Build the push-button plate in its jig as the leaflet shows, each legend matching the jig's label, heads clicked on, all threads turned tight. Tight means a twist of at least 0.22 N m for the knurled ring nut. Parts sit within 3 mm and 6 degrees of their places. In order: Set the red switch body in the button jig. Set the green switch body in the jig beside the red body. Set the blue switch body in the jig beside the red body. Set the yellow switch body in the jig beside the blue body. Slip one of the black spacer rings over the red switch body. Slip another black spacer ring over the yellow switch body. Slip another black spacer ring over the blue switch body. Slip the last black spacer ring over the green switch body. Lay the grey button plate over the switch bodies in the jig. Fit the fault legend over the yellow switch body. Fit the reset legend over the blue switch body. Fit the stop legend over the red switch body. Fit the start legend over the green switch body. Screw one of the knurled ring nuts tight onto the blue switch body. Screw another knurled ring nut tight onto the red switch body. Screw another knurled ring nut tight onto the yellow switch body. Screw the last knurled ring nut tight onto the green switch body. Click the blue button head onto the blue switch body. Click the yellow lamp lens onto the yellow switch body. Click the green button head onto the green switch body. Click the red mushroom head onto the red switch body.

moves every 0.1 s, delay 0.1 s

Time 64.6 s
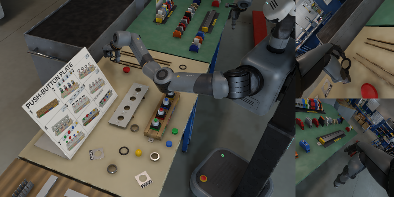C545 R630706621500600500513500599096t517487622i529606623m506607625r482607621e711644567 L452731561499600501574501432022t517480608i526428609m506455563r487458557e521690470

B499500500
B493500500
B480500500
B466500500
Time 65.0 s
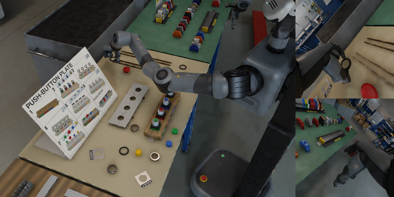C545 R631707621501600499513500599096t517487622i529606623m506607625r482607621e711644566 L452732561500600500574500432022t517480608i526428609m506455563r487458556e521690470

L503495497501500500500 B453500500
B445500500
L502497497 B440500500
B439500500
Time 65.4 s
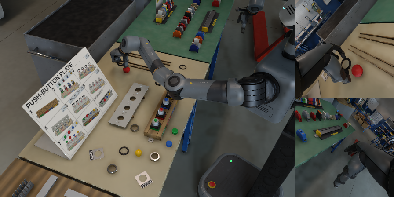C545 R642707610501600499513501599096t517487622i529606623m506607625r482607621e725644554 L463732551500600501574500432022t517480608i526428609m506455563r487458556e535690458

B441500501
B448500501
B457500501
B471500500
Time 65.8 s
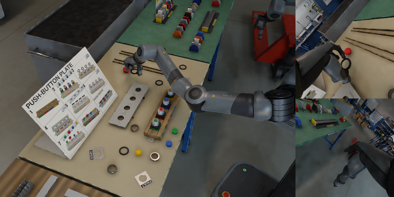C545 R663706591500600500513500599096t517487622i529606623m506607625r482607621e743644537 L485731531500600501574501432022t517480608i526428609m506455563r487458556e553690440

B485500500
hold
hold
hold
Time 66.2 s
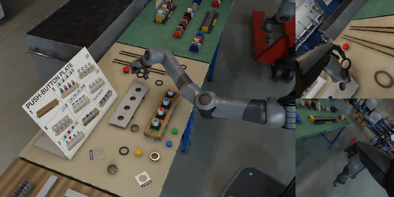C545 R669706585500600500513500599096t517487622i529606623m506607625r482607621e749644531 L491731525500600501574501433022t517480608i526428609m506455563r487458556e559690434

hold
L502498499
hold
hold
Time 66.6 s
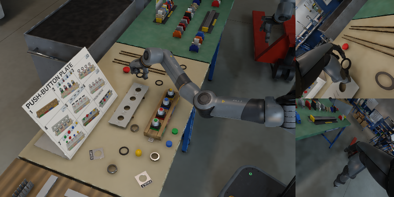C545 R669706585500600500513500599096t517487622i529606623m506607625r482607621e749644532 L490731525500600501574501432022t517480608i526428609m506455563r487458556e559690435

hold
hold
L501498499
L501492497
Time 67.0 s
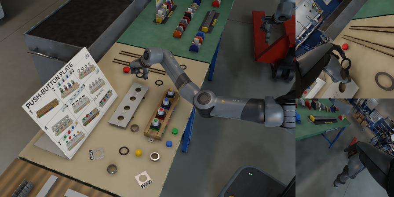C545 R669706586500600500513500599096t517487622i529606623m506607625r482607621e749644531 L490732526500600501574501432022t517480608i526428609m506455563r487458556e559690435

L502486493
L508485480500499500500
L513487466
L517491454500498499500
